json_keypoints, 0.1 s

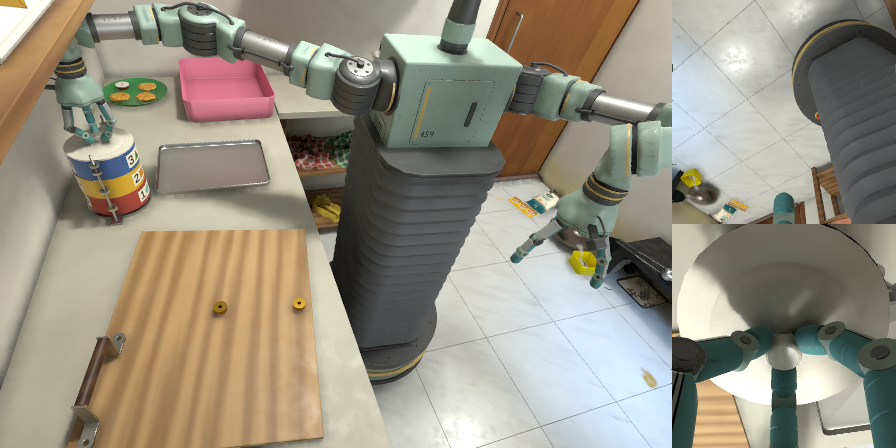R -57 -818 207, 0 1 -100, -78 62 1, 17, tips 0 -16 145, 14 8 145, -15 8 145. L 438 114 237, 0 0 -100, 0 -100 0, 142, tips 0 82 147, 71 -41 147, -71 -41 147. Base. Camera 823 -444 732, -70 20 -69, 18 98 10
{"right": {"points": [-56.9, -819.3, 326.6, -42.5, -829.8, 206.5, -71.7, -806.8, 206.7], "thumb": [0.0, -16.4, 145.3], "index": [14.4, 8.3, 145.3], "middle": [-14.6, 8.4, 145.5]}, "left": {"points": [438.5, 113.6, 357.3, 438.3, 32.8, 237.2, 438.2, 194.9, 237.4], "thumb": [0.0, 82.0, 146.6], "index": [71.1, -41.0, 146.5], "middle": [-71.1, -41.0, 146.5]}, "base": [0.0, 0.0, 0.000]}

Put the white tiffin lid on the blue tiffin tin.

{"right": {"points": [-56.9, -819.4, 326.9, -40.0, -831.9, 206.8, -74.2, -804.9, 207.1], "thumb": [0.0, -20.4, 145.7], "index": [17.2, 10.6, 145.6], "middle": [-17.4, 10.8, 145.9]}, "left": {"points": [438.6, 113.4, 357.3, 438.3, 32.5, 237.2, 438.3, 194.6, 237.4]}}
